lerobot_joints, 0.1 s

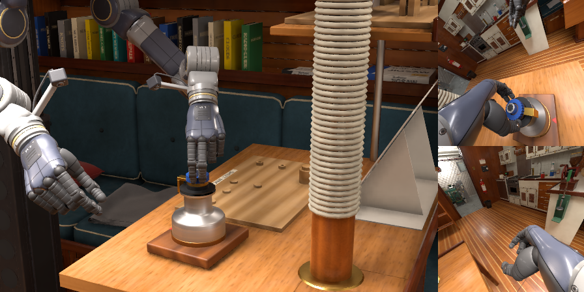R joints 96 75 -99 100 40 -35 102, 519 -467 1084, 61 36 -71, 50 -87 -1, 20, tips 15 23 124, 15 71 125, 6 43 74, -10 41 66, -21 39 59. L joints -4 55 -53 70 46 -69 -6, 516 -138 1027, -1 0 -100, -49 87 0, 47, tips 15 -15 125, 24 -77 125, 6 -78 125, -10 -41 60, -21 -39 55. Torso joints 702. Base. Camera 1083 -1165 1440, -43 85 -29, 89 45 -1
{"right_j1.pos": 96.2, "right_j2.pos": 75.4, "right_j3.pos": -99.5, "right_j4.pos": 100.2, "right_j5.pos": 39.9, "right_j6.pos": -35.1, "right_j7.pos": 101.6, "right_grip.pos": 21, "right_thumb_x.pos": 15.2, "right_thumb_y.pos": 22.6, "right_thumb_z.pos": 123.8, "right_index_x.pos": 15.3, "right_index_y.pos": 71.4, "right_index_z.pos": 125.1, "right_middle_x.pos": 6.2, "right_middle_y.pos": 43.4, "right_middle_z.pos": 73.9, "right_ring_x.pos": -9.6, "right_ring_y.pos": 40.5, "right_ring_z.pos": 65.8, "right_little_x.pos": -21.3, "right_little_y.pos": 38.6, "right_little_z.pos": 59.5, "left_j1.pos": -3.7, "left_j2.pos": 54.7, "left_j3.pos": -52.5, "left_j4.pos": 70.3, "left_j5.pos": 46.4, "left_j6.pos": -69.0, "left_j7.pos": -6.1, "left_grip.pos": 49, "left_thumb_x.pos": 14.8, "left_thumb_y.pos": -15.2, "left_thumb_z.pos": 124.7, "left_index_x.pos": 23.6, "left_index_y.pos": -77.4, "left_index_z.pos": 125.4, "left_middle_x.pos": 5.6, "left_middle_y.pos": -77.7, "left_middle_z.pos": 125.5, "left_ring_x.pos": -9.8, "left_ring_y.pos": -40.9, "left_ring_z.pos": 60.1, "left_little_x.pos": -21.4, "left_little_y.pos": -39.2, "left_little_z.pos": 54.8, "t1.pos": 702.4, "forward.pos": 0.0, "left.pos": 0.0, "turn_left.pos": 0.0}

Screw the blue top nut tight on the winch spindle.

{"right_j1.pos": 96.1, "right_j2.pos": 75.3, "right_j3.pos": -99.5, "right_j4.pos": 100.0, "right_j5.pos": 39.9, "right_j6.pos": -35.1, "right_j7.pos": 101.6, "right_grip.pos": 20, "right_thumb_x.pos": 15.3, "right_thumb_y.pos": 22.6, "right_thumb_z.pos": 123.9, "right_index_x.pos": 15.2, "right_index_y.pos": 71.1, "right_index_z.pos": 125.0, "right_middle_x.pos": 6.1, "right_middle_y.pos": 43.5, "right_middle_z.pos": 74.7, "right_ring_x.pos": -9.7, "right_ring_y.pos": 40.1, "right_ring_z.pos": 65.3, "right_little_x.pos": -21.1, "right_little_y.pos": 38.6, "right_little_z.pos": 59.6, "left_j1.pos": -5.8, "left_j2.pos": 52.8, "left_j3.pos": -53.4, "left_j4.pos": 74.3, "left_j5.pos": 31.8, "left_j6.pos": -71.4, "left_j7.pos": 16.2, "left_grip.pos": 49, "left_thumb_x.pos": 14.5, "left_thumb_y.pos": -15.5, "left_thumb_z.pos": 124.7, "left_index_x.pos": 23.6, "left_index_y.pos": -77.6, "left_index_z.pos": 125.4, "left_middle_x.pos": 6.6, "left_middle_y.pos": -77.5, "left_middle_z.pos": 125.5, "left_ring_x.pos": -9.9, "left_ring_y.pos": -40.7, "left_ring_z.pos": 63.9, "left_little_x.pos": -21.1, "left_little_y.pos": -39.9, "left_little_z.pos": 57.1, "t1.pos": 702.4, "forward.pos": 0.0, "left.pos": -0.1, "turn_left.pos": 0.0}
